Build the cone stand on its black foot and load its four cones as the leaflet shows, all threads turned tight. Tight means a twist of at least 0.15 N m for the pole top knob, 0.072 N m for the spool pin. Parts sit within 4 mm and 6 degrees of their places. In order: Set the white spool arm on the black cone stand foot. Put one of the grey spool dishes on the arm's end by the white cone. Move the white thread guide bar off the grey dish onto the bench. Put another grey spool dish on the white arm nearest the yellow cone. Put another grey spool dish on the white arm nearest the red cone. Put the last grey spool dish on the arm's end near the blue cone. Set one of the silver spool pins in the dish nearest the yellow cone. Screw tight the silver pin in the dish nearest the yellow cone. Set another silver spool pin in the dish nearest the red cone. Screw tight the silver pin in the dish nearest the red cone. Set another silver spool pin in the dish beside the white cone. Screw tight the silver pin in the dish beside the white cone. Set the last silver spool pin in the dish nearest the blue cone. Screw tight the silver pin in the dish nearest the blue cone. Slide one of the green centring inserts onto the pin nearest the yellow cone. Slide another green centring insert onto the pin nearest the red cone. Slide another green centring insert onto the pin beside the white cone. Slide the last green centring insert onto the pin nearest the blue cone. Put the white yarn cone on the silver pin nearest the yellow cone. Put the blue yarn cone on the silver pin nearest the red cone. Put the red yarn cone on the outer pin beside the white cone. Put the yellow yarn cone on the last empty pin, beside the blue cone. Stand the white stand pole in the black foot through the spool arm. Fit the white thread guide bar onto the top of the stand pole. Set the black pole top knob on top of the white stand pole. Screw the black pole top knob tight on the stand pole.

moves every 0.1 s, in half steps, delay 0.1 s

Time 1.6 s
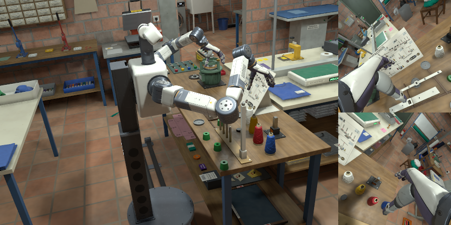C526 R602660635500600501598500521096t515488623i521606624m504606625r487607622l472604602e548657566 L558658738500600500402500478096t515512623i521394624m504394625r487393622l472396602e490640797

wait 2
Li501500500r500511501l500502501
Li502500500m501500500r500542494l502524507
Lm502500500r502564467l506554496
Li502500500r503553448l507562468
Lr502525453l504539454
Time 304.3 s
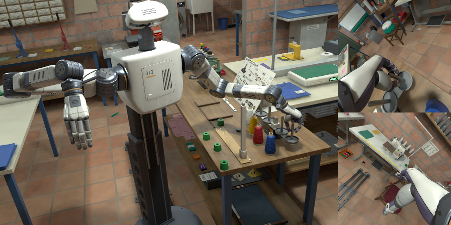C526 R419624478500600500526500403096t515488623i521606624m504606625r487607622l472604602e341597541 L639714608500600499400500500015t515468624i524438625m506437625r490459566l479461559e554678663

L500502498502412502500
L499500496502454502500
L498502498
hold
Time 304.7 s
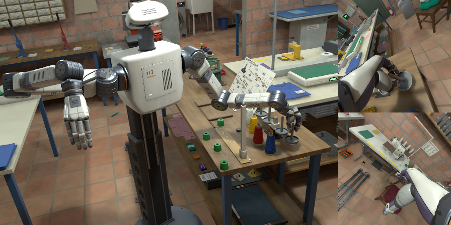C526 R419624478500600500526500403096t515488623i521606624m504606625r487607622l472604602e341597541 L639714608500600500411500454015t515469624i524438625m506437625r490459566l479461559e555683651

hold
hold
Lt500499500
L502500500500504500500t500495500i500504500m500504500
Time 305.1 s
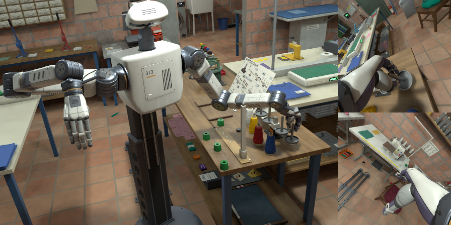C526 R419624478500600500526500403096t515488623i521606624m504606625r487607622l472604602e341597541 L639714608500600500411500454015t515469624i524438625m506437625r490459566l479461559e555683651

L500500500500506500500
L500500502500508500500t500495500m501504500
L498500502500508500500t500501500i500504500m501505500
L500500502500510500500i500504500
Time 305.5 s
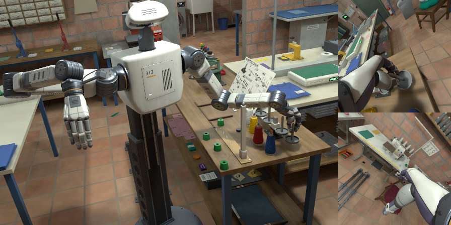C526 R419624478500600500526500403096t515488623i521606624m504606625r487607622l472604602e341597541 L639714608500600500410500457008t516465625i524442625m506441625r490459566l479461559e555682652

L500502500500510500500t499499500i500499500m499500500
L500502500500516500500t500490497i499500499m499501499r500500499l500500499
L500502500500528500500t501483495i499504498m499503498r500500497l500500497
L500500500500560500500t501486496
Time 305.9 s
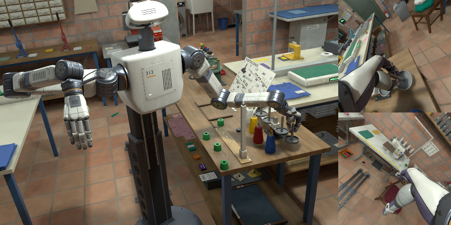C526 R419624478500600500526500403096t515488623i521606624m504606625r487607622l472604602e341597541 L639714608500600500407500464007t515465625i524443625m506443625r490459566l479461559e554682654

L500500500498588500500t501489496r500500497
L500500500498606500500m500506497r500500497l501499497
L500500500498608500500t500489496i498506498
L500498500500608500500t500487496i498507498m500507497r500500497
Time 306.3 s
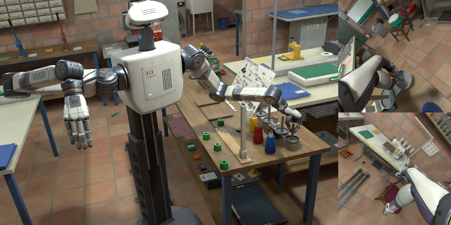C526 R419624478500600500526500403096t515488623i521606624m504606625r487607622l472604602e341597541 L638714608500600500401500514004t516462624i524443625m506443625r490459562l479461556e554674668

L500498498500604500500t500485495r500500497l500500498
L502498498498600500500i499507497l500500498
L502500500498596500500r500499497l500500498
L502500500498598500500l500499498e549470481
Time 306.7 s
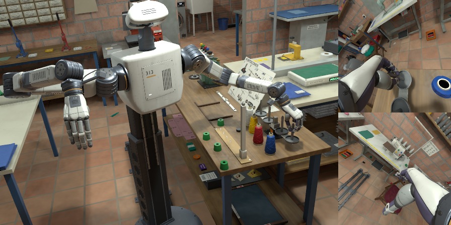C526 R419624478500600500526500403096t515488623i521606624m504606625r487607622l472604602e341597541 L638714608500600501434499575003t516462624i523444625m506444625r491459559l479460553e562657680

L502500498498602500500
L499500496498606500500t500485494r499499499
L499498496500610500500
L499498496500610500500
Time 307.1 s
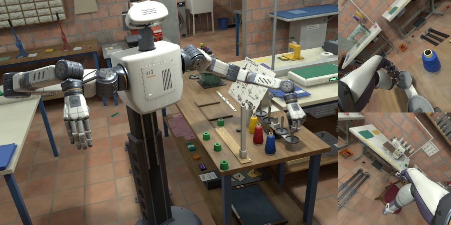C526 R419624478500600500526500403096t515488623i521606624m504606625r487607622l472604602e341597541 L639715609501600500504500600003t516462624i524444624m506444625r490458557l479459551e576652671

L499498496500610502500i498506498r500499499l500499500
L499498496500612502500
L500498498500612502500
L499498496500588502500
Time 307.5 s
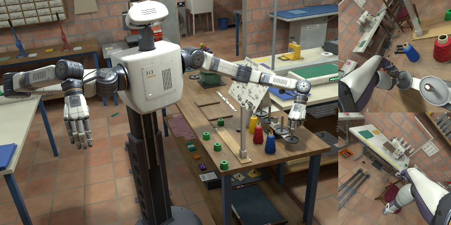C526 R419624478500600500526500403096t515488623i521606624m504606625r487607622l472604602e341597541 L639714608501600499570500571003t516462624i524443625m506443625r490457556l478458551e588650652

L497498496502550502500
hold
Lt498486495
hold
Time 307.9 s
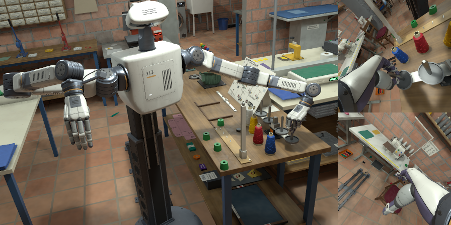C526 R419624478500600500526500403096t515488623i521606624m504606625r487607622l472604602e341597541 L639714608500600500589500546003t516462624i523443625m506443625r490457556l478458551e590649645

hold
hold
L500500498500496500500t499493498i499504499m500503499
L500498498500492500500t500500499i500501500m500501500
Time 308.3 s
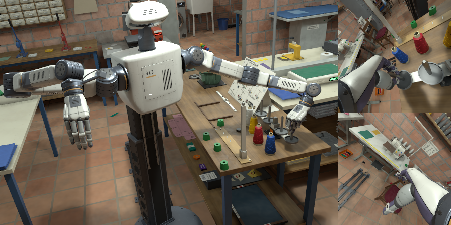C526 R419624478500600500526500403096t515488623i521606624m504606625r487607622l472604602e341597541 L639714608500600500589500546003t516462624i523443625m506443625r490457556l478458551e590649645

L500498500500484500500t500502500i500498500m500498500
L500500498500472500500t500504500i500495500m500496500
L500500500500442500500i500496500
L500500500500414500500m500497500
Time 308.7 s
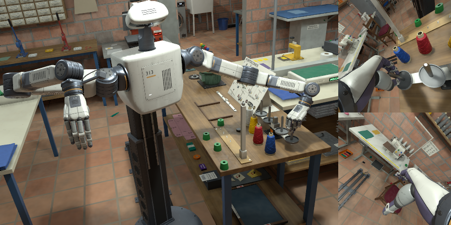C526 R419624478500600500526500403096t515488623i521606624m504606625r487607622l472604602e341597541 L639714608500600500581500558010t516466624i524440625m506441625r490457556l478458551e588650651

L500500502500398500500
L498500502500394500500t500501500r500501504l500500502
L498498502498392500500t499502500m500499500l500501504
L500500500498388500500i500499500r500503504l501503504
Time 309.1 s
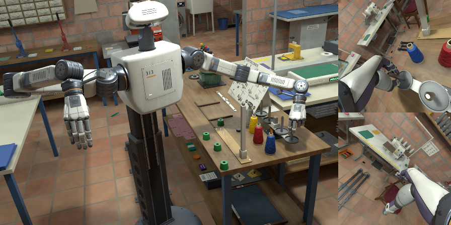C526 R419624478500600500526500403096t515488623i521606624m504606625r487607622l472604602e341597541 L639714608500600501527499596013t516467624i524439625m506439625r490458558l478458552e578651670

L500500500500392500500r500501505l501502505
L500500498500398498500r500501505l500500503e443510551
L500500500500402498500m501500500r500500504l500500503e443528531
L500500500498406498500
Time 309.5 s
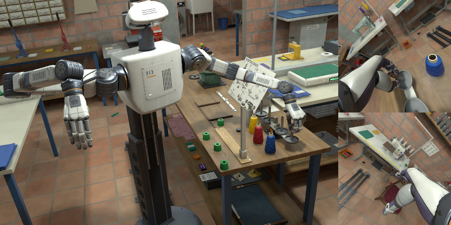C526 R419624478500600500526500403096t515488623i521606624m504606625r487607622l472604602e341597541 L639714608500600501465499594015t515468624i524438625m506438625r490460563l479461557e569651679

L500500500500404500500r500500501e452558493
L500500498500398500500r500500501l500500501
L502500498500392500500
L502502500500386500500
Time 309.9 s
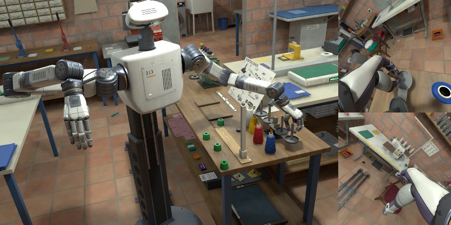C526 R419624478500600500526500403096t515488623i521606624m504606625r487607622l472604602e341596541 L638714608500600500411500546015t515468624i524438625m507438625r490460566l478461559e557666676

L500502500502386500500l501500501
L500502498502386500500
L500500498502396502500
L500502498500432502500
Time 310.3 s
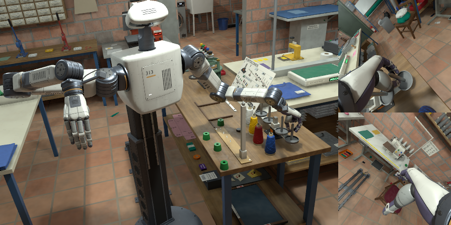C526 R419624478500600500526500403096t515488623i521606624m504606625r487607622l472604602e341596541 L639714608501600499404501473015t515469624i524438625m507438625r490460566l479461560e555680657

L498502498
hold
hold
hold
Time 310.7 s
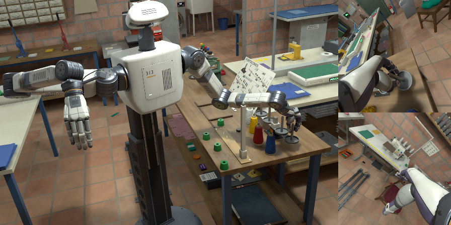C526 R419624478500600500526500403096t515488623i521606624m504606625r487607622l472604602e341596541 L639714608500600499411500454016t515469624i524438625m507438625r490460566l479461560e556681653

hold
L500500498502504500500t500496500i500504500m500505500
L500500500502506500500
L500500502500508500500t500496500i500505500m500505500
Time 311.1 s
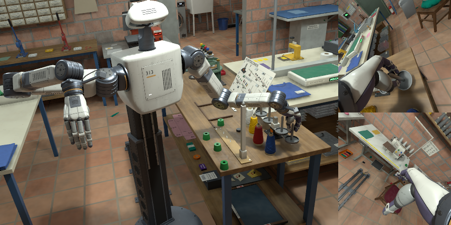C526 R419624478500600500526500403096t515488623i521606624m504606625r487607622l472604602e341596541 L639714608500600500411500455012t515467624i524439625m507440625r490460566l479461560e556681653

L500500502500508500500t500501500i500505500m500505500
L500500500500510500500i500505500m500505500
L500500500500510500500i500505500m499500500
L500500500500516500500i500505500
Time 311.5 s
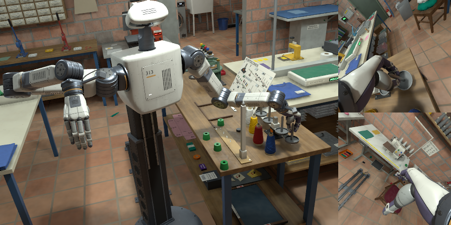C526 R419624478500600500526500403096t515488623i521606624m504606625r487607622l472604602e341596541 L639714608500600500408500460008t515468624i524445626m507445626r490460566l479461560e555681655

L500500500500528500500t500492498i499502499m499503498r500500499l500500499
L500502500500560500500t501487496i499504497m500507497r500500497l500500497e498468564
L500502502500588500500t501490497i499501498m500505498
L500500502500606500500t500491498i499503499m500505499r500500497
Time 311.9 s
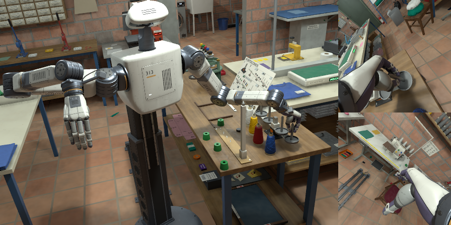C526 R419624478500600500526500403096t515488623i521606624m504606625r487607622l472604602e341596541 L639714608500600501401500487004t516466624i524447625m506446625r490460564l479461558e555675666

L500500502498608500500t499490497i499504498m500505498r500500497l501499498
L500500500498608500500t499489497i498507498m500506498l501499498
L500500500498604500500t499487495i498508497m500507496r500500497l501499498
L500500500500598500500t499485495m499508496r500500497l500500498e550420529
